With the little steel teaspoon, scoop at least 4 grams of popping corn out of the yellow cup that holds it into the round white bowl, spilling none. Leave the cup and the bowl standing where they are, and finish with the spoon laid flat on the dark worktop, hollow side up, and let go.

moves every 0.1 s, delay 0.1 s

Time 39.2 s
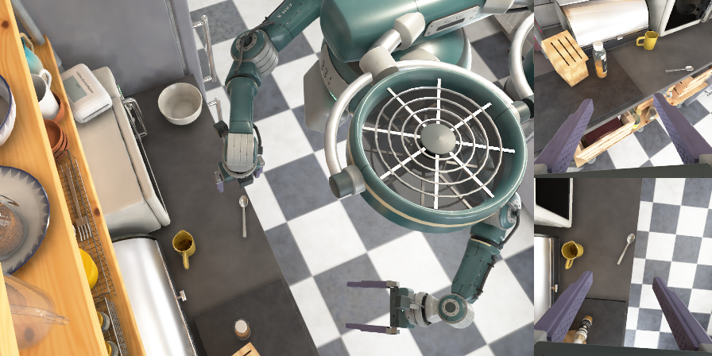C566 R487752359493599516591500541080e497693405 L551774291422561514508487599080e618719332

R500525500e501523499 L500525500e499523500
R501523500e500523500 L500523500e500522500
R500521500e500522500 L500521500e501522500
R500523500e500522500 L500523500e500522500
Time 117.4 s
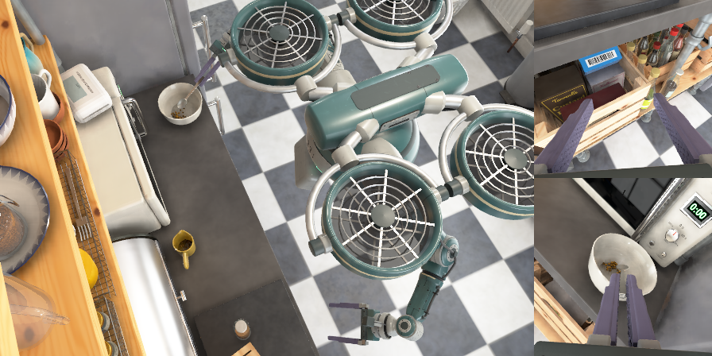C566 R448810472436546439424458549008e541775496 L551850292422561514508487599080e618796332

R500499500499500499500
R500496500496501499500
R500492499492502498500
R501489498488503496500
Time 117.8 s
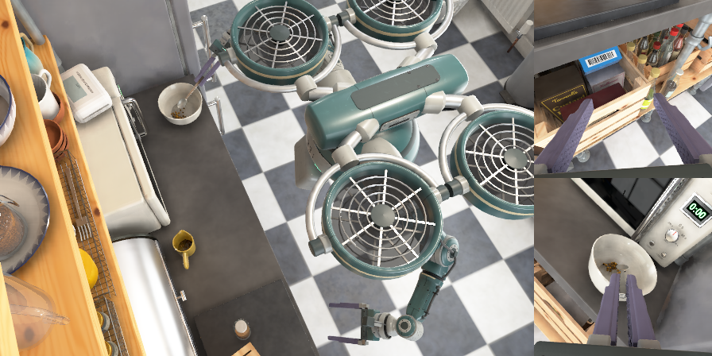C566 R448809472436545438424461551008e541775496 L551850292422561514508487599080e618796332

R501487497485504495500
R501486496482505495500
R501485495481505494500
R501485493481504494500
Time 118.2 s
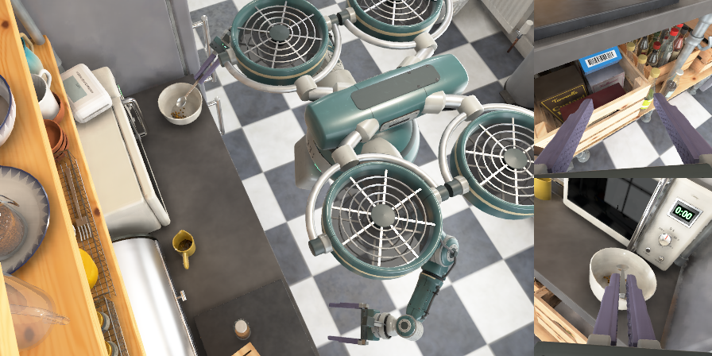C566 R449805471435537434424476561008e541776496 L551850292422561514508487599080e618796332

R502488483482502495500
R502492471483499497500
R502497460487496500500
R501502454491493503500
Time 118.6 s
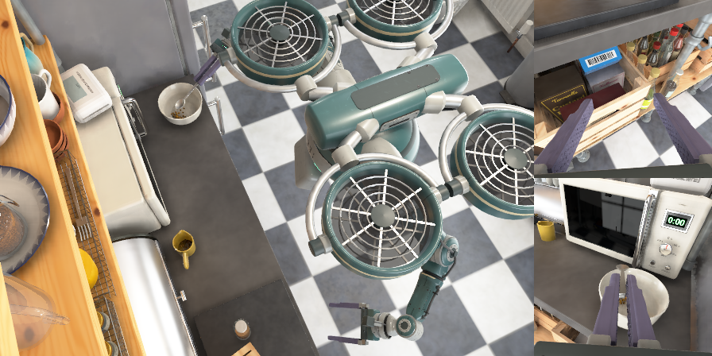C566 R449800462436523427425499566008e542780494 L551850292422561514508487599080e618796332

R501505449493491504500
R501506448494490504500
R501505449496490503500
R500504448497490503500
